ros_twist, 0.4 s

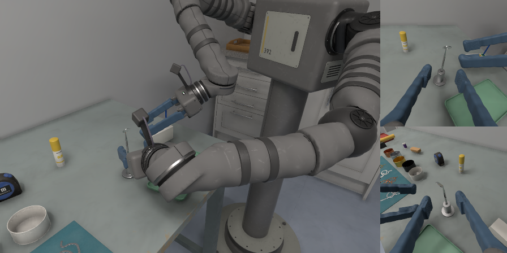R 617 27 158, 84 -21 -50, -24 -97 1, 50. L 671 96 139, 0 -91 -41, -100 0 -1, 50. Camera 807 587 491, -45 -75 -49, -87 50 3

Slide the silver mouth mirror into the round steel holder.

right_twist: {linear: {x: -0.064, y: 0.017, z: 0.037}, angular: {x: 0.00, y: 0.00, z: 0.00}}
right_gripper: {position: 0.050}
left_twist: {linear: {x: -0.001, y: 0.031, z: 0.016}, angular: {x: 0.00, y: 0.00, z: 0.00}}
left_gripper: {position: 0.050}
